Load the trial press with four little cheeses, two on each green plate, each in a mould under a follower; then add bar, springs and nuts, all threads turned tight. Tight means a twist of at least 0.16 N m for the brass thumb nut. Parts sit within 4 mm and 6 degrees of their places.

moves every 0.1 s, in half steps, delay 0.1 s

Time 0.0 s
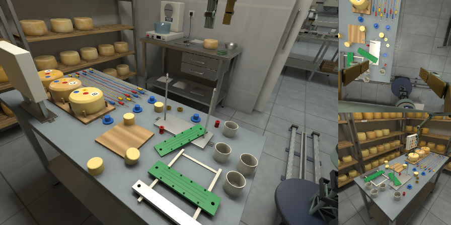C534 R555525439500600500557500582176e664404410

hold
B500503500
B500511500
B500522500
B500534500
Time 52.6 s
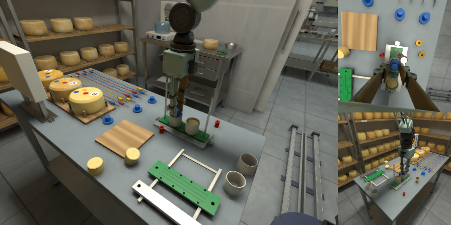C534 R518600400500600500557500582036e595432370

R500490500
R500476500
R499454502
R495442503500500500508
R483446513
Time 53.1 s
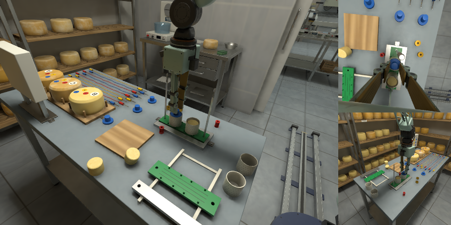C534 R518594400500600500557500582036e599428368

R465462524
R446494537
R431520545
R422536550
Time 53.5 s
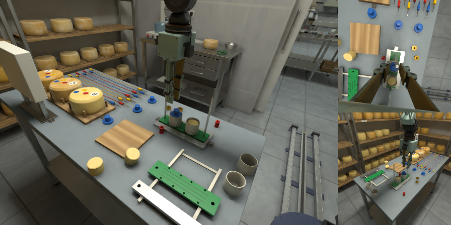C534 R512587405500600500557500582038e598430370

R418540551
R419540553
R417542555
R417544555
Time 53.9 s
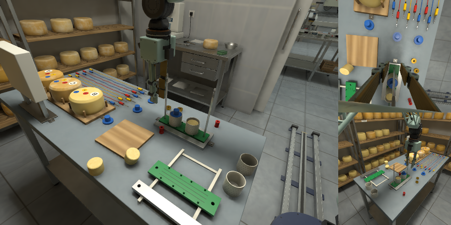C534 R496594415502600499557500582044e586447377

R419544552
R424542549
R431540545
R447536535
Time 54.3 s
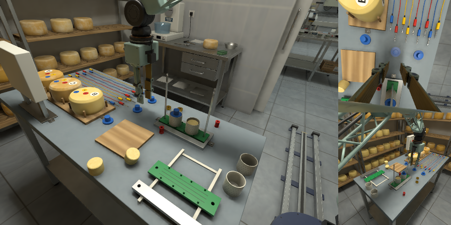C534 R479602425502600499557500582044e575468383

R463530524
R480520511
R491514504
hold
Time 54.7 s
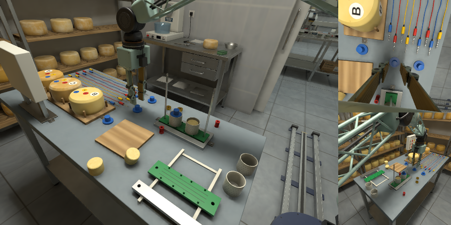C534 R471608431501600499557500582044e571481387

hold
hold
hold
hold
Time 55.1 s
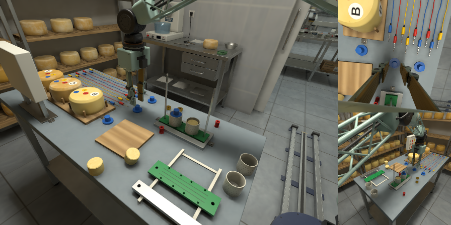C534 R471609431500600500557500582044e571481386

R500504500
R500510500
R500520500
R499526498
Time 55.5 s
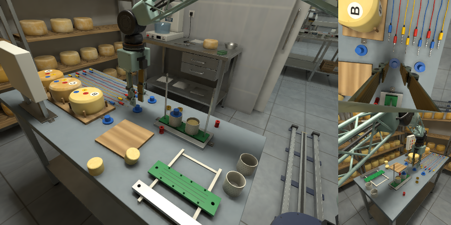C534 R471611431500600500557500582044e570482387

R499528498
R500526500
R500518500
R500512500
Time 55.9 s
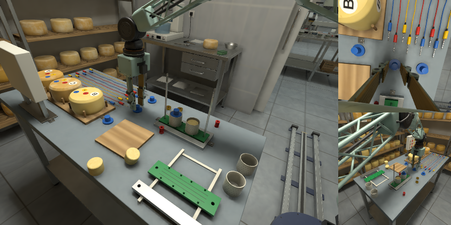C534 R471616431500600500557500582044e569484387

hold
hold
hold
R500498500500500500477
R500500500
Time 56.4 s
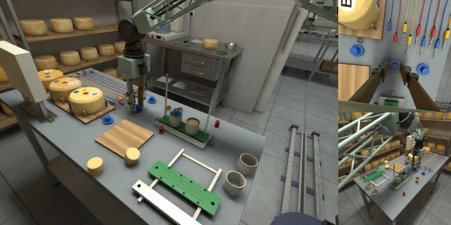C534 R471617431500600500557500582044e569485387

hold
hold
hold
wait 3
R500494500
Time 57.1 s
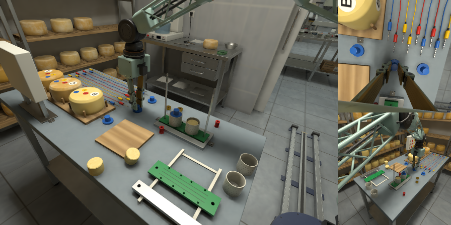C534 R471617431500600500557500582025e569485387

R500484500
R501464498
R505450495
R513442480
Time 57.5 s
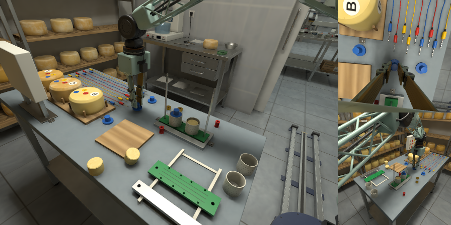C534 R471612431500600500557500582025e570482386

R521448461
R536460439
R546474422
R555484411
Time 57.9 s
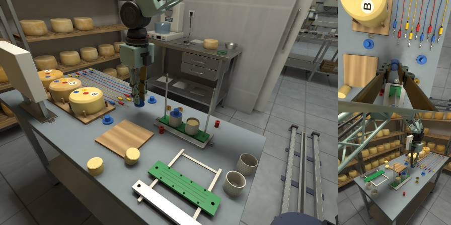C534 R478602419499600500557500582025e576463379

R556486407
R556490407
R556490407
R556490407
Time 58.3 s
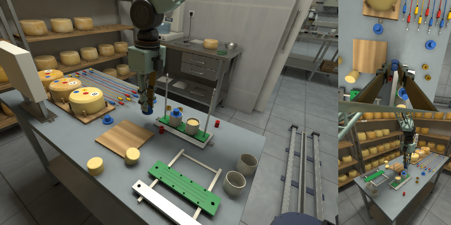C534 R488600402498600501557500582025e581450370

R557488409
R559488418
R565488433
R575486462
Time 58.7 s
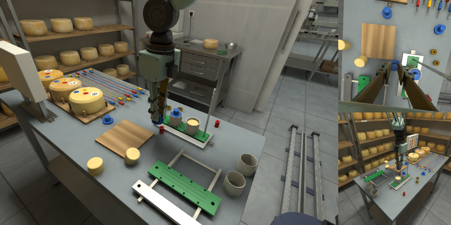C534 R501598384498600501557500582025e587437360

R584486488
R592484513
R598482528
R594484533
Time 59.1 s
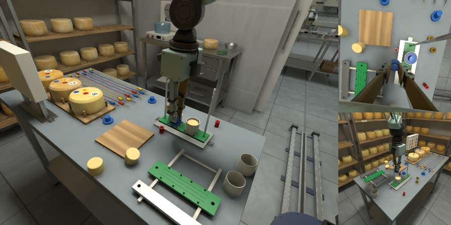C534 R521594383498600500557501582025e600423359

R582490530
R559500522
R537506515
R517510508
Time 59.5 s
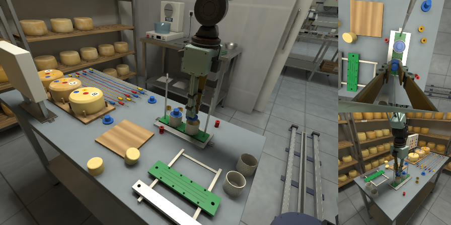C534 R534593387498600499557502582025e607418362

R505510505
hold
hold
hold
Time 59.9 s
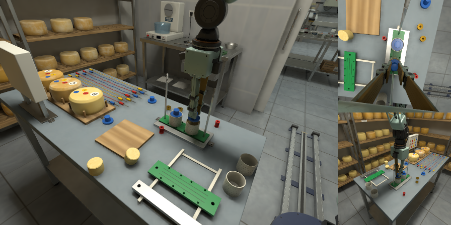C534 R535594388500600500557500582025e606419362

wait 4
R500502500
R500506500
R500512500
R500516500
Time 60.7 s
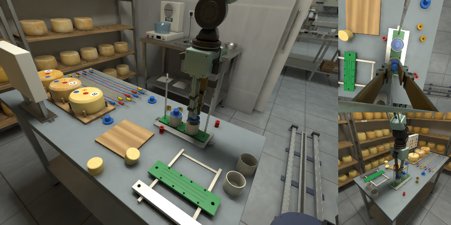C534 R535595388500600500557500582025e606419363

R500520500
R500520500
R500514500
R500508500
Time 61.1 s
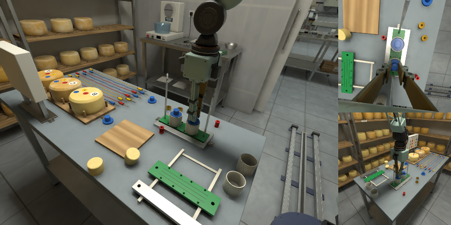C534 R535599388500600500557500582025e603422363

R500504500
R500502500500500500511
hold
hold
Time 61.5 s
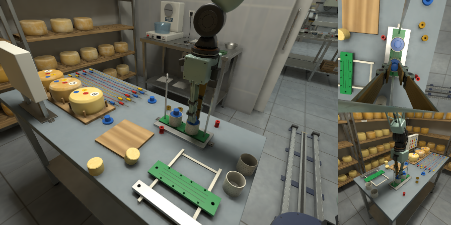C534 R535600388500600500557500582025e603422364

hold
hold
hold
R500488500
R499474498500500500540
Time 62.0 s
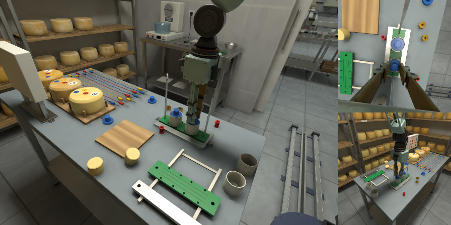C534 R535600388500600500557500582036e603422363

R497454497
R491442490
R481448474
R470470456
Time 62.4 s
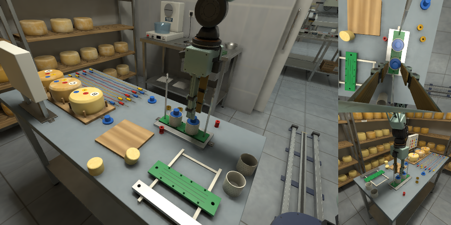C534 R535592387500600500557500582054e607418361

R455504438
R446528421
R447540410
R458542405
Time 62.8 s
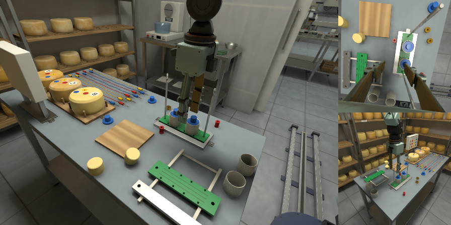C534 R526590375500600500557500582076e603419354

R472536400
R485536394
R496532391
R500530390
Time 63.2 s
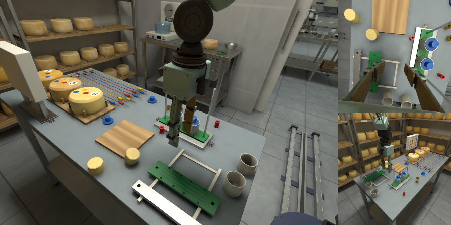C534 R520598354501600501557499582076e595424342

R501530394
R502530404
R501530425
R501526448
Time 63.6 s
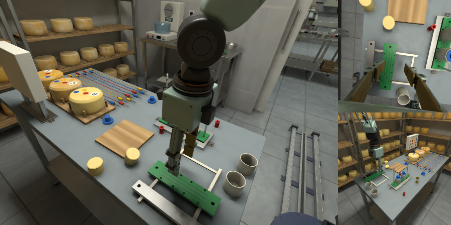C534 R520605331500600501557499582076e591427327

R501518473
R500508492
R500504500
R501502502
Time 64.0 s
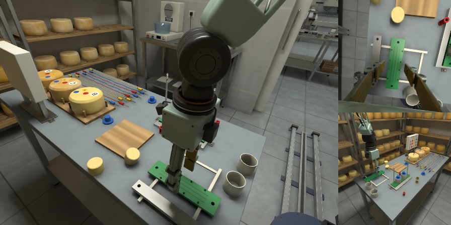C534 R520609326500600500557500582076e590429325

hold
hold
hold
R500504500
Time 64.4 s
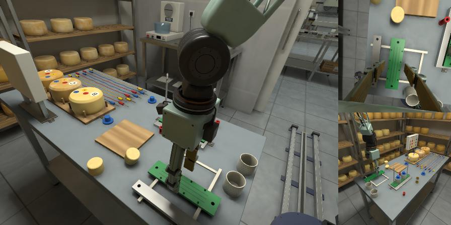C534 R520609326500600500557500582076e590429325

R500510500
R500520500
R502526501
R502528501
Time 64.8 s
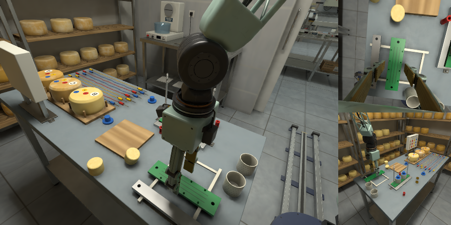C534 R520612326500600500557500582076e588431325

R500524500
R499516498
R500510500
hold
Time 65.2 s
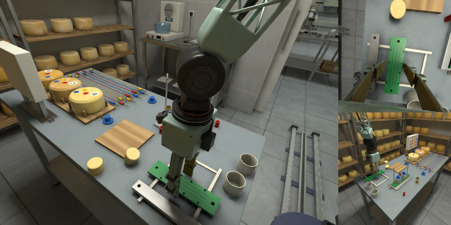C534 R520616326500600500557500582076e586433325

R500502500
hold
R500500500500500500474
hold
hold
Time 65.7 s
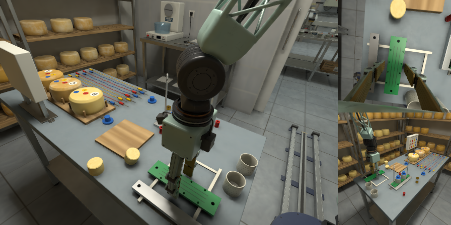C534 R520616326500600500557500582076e585433325

hold
hold
hold
hold
R500500500500500500492
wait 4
R500494500
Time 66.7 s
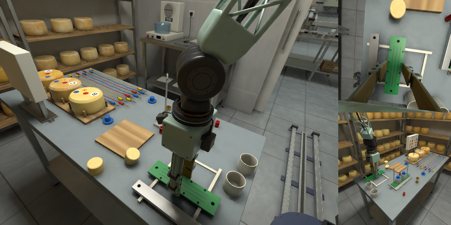C534 R520616326500600500557500582057e585433325

R501484502
R500464508
R501446518
R501426535
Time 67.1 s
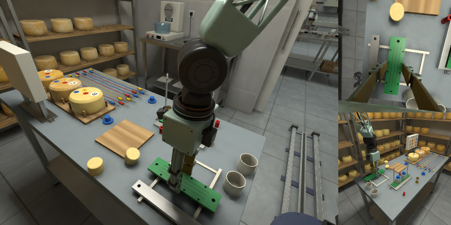C534 R520612327500600500557500582057e587431326

R500416548
R499408560
R498408565
R497408567
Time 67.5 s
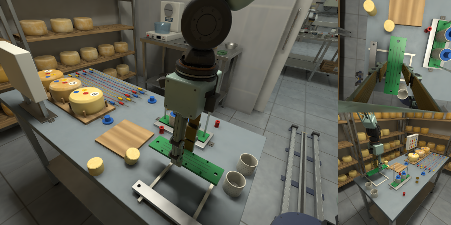C534 R520594337499600499557501582057e597421331

R499408566
R499408566
R499408566
R499408568
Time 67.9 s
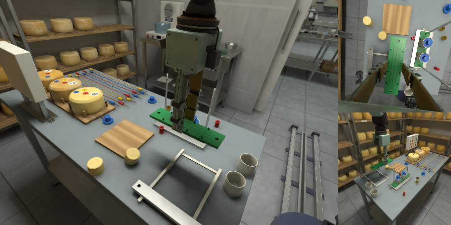C534 R520574351499600499557501582057e607413338

R500412570
R503426576
R507444583
R512468594
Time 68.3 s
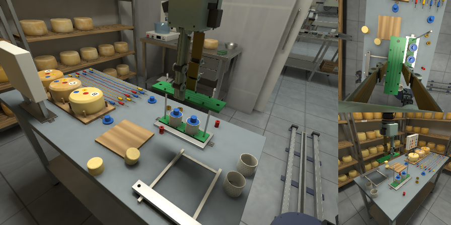C534 R521556369500600499557501582057e617407346

R519484603
R521498602
R520504590
R516510568
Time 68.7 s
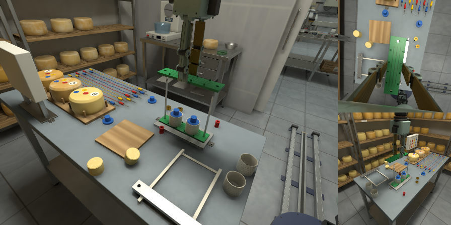C534 R524554387500600498557502582057e619407354

R509514543
R503512520
R500508506
R500504500
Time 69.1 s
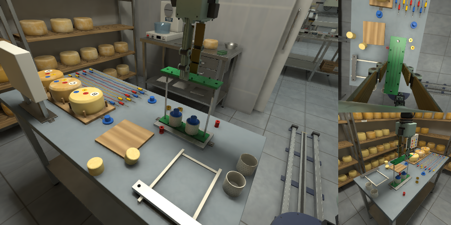C534 R526557395500600499557501582057e619408360

hold
hold
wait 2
R500502500
R500504500
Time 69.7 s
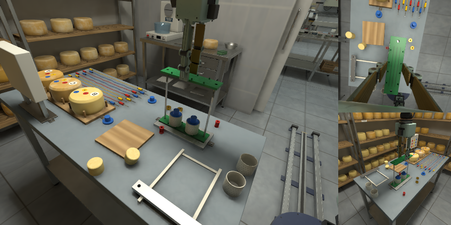C534 R526557395500600500557500582057e618408359

R499508498
R499514498
R500524500
R500534500
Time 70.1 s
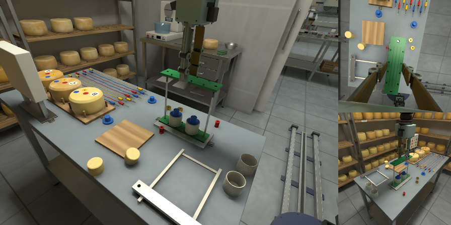C534 R526560395500600500557500582057e617410360

R500548500
R500560500501500502500
R500570500
R500576500
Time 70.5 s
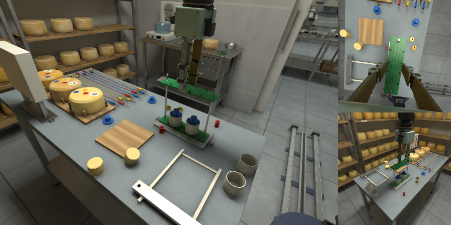C534 R526572395500600500557500582057e612414362

R500580500
R500578500
R500570500
R500558500
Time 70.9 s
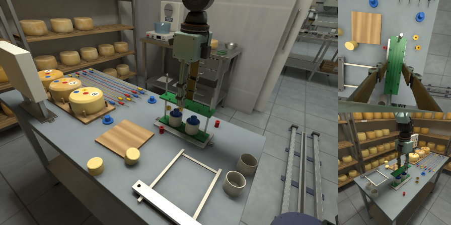C534 R526589395500600499557500582057e604421365

R500542500
R502530499
R500516500
R500508500
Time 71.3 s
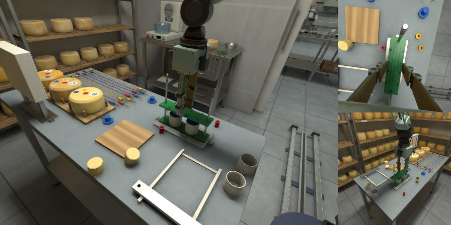C534 R526596395500600500557501582057e601425366

hold
R500502500500500500511
hold
hold
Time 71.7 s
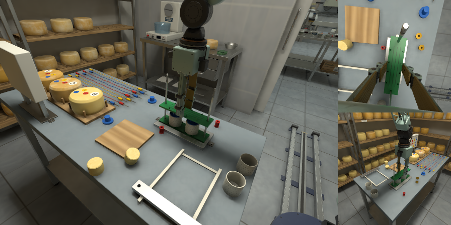C534 R526596395500600500557500582057e601425366

hold
hold
hold
R500490500
R499476498
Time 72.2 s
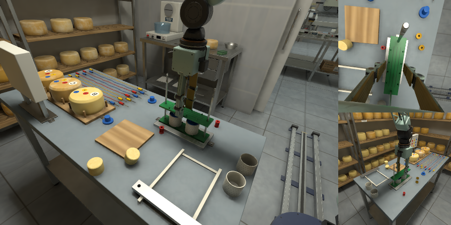C534 R526596395500600500557500582068e601425366

R495454495500500500497
R487444491
R469452477
R451470463
